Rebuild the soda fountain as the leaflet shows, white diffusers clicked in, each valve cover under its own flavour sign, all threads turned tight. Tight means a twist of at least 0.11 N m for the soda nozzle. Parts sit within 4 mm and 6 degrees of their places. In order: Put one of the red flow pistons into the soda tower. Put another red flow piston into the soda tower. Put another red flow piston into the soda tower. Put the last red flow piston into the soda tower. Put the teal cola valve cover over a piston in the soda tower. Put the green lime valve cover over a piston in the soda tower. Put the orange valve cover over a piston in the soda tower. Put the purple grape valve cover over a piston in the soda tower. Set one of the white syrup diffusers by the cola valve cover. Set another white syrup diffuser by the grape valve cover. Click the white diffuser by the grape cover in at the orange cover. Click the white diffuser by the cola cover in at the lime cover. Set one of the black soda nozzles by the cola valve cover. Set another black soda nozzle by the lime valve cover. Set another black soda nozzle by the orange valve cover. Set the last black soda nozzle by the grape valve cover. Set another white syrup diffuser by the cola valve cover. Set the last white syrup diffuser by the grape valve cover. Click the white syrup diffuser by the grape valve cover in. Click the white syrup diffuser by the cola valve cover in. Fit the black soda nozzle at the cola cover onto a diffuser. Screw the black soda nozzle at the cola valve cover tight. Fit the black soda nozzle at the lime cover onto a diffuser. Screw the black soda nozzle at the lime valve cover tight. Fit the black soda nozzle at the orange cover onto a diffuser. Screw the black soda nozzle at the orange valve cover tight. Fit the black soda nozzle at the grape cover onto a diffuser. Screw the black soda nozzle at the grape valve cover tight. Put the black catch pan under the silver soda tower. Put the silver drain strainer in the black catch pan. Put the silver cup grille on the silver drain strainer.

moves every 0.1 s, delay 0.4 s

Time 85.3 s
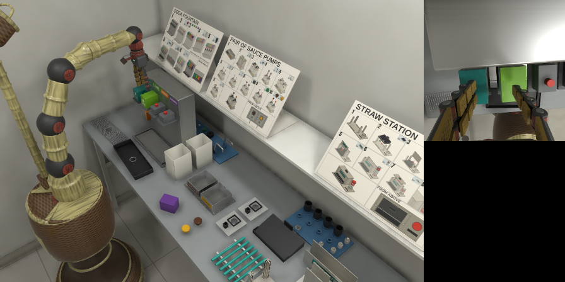C541 R405755666505600499558497419065e341687580

R484529545504505496500
R493543537504505497504
R501554529504504497500
R508562523505504497500
R510564520505504497500
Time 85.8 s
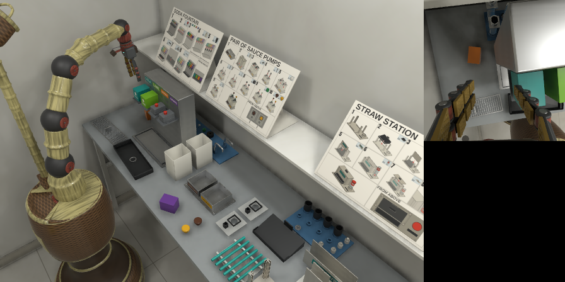C541 R390758693512599501552494415071e340692594

R511564517505503497500
R512565517504503497500
R513564515504503497500
R513561514504504497500
R510550511503503497500
